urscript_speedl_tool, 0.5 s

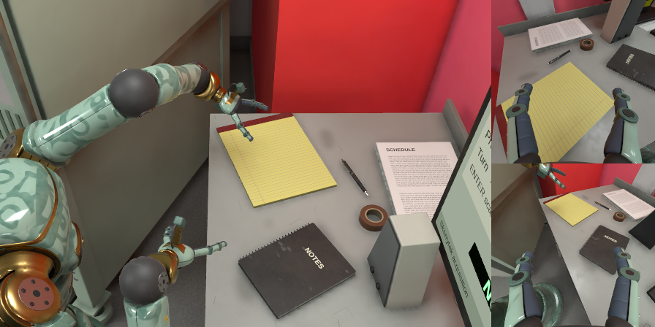R -69 739 540, 34 49 80, 93 -7 -36, 83, tips 0 -50 96, 0 49 97. L 43 804 910, 82 52 -25, -36 11 -93, 83, tips 0 50 96, 0 -49 97. Camera 968, 1 72 70, 100 -2 0

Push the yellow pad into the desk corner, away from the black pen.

speedl(in_tool([0.000, 0.001, 0.000, 0.00, 0.00, 0.00]), a=5) # right
rq_move(0) # right
set_thumb([0.000, 0.000, 0.000]) # right
set_index([0.000, 0.000, 0.000]) # right
speedl(in_tool([0.025, 0.007, 0.224, 0.09, -0.08, 0.20]), a=5) # left
rq_move(0) # left
set_thumb([0.000, 0.000, 0.000]) # left
set_index([0.000, 0.000, 0.000]) # left
